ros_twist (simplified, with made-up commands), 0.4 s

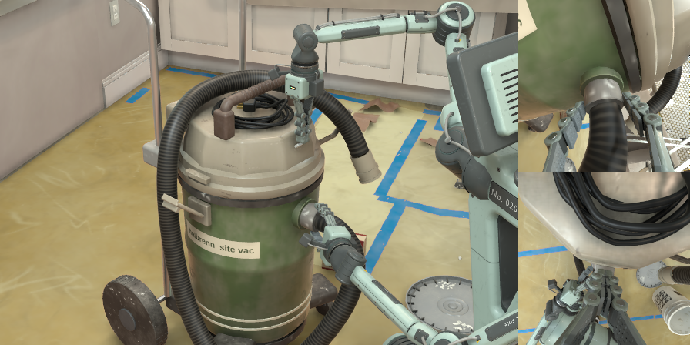R 265 -586 698, 0 0 -100, -91 -42 0, 0. L 249 -521 488, -17 -98 -12, -18 -8 98, 64. Camera 1032 970 1529, -34 -81 -47, -92 39 0

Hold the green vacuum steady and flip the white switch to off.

right_twist: {linear: {x: -0.003, y: 0.007, z: -0.030}, angular: {x: 0.00, y: 0.00, z: 0.00}}
right_gripper: {position: 0.000}
left_twist: {linear: {x: 0.000, y: 0.000, z: 0.000}, angular: {x: 0.00, y: 0.00, z: 0.00}}
left_gripper: {position: 0.054}
